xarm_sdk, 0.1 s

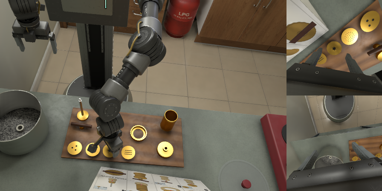R 349 -166 286, 0 0 -100, 0 100 0, 110. L 653 127 72, 0 0 -100, -82 -57 0, 76. Base. Camera 1007 140 980, -55 12 -82, 2 99 13
right.set_servo_cartesian([349.3, -165.8, 286.0, 179.9, 0.0, -180.0])
right.set_gripper_position(850)
left.set_servo_cartesian([653.4, 126.6, 72.4, -179.8, 0.1, -55.3])
left.set_gripper_position(587)
base.move(0.0, 0.0, 0.0)

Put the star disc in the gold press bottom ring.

right.set_servo_cartesian([349.3, -165.7, 286.0, 179.9, 0.0, -180.0])
left.set_servo_cartesian([654.3, 126.8, 44.1, -179.8, 0.1, -55.3])
base.move(0.2, 0.0, 0.0)
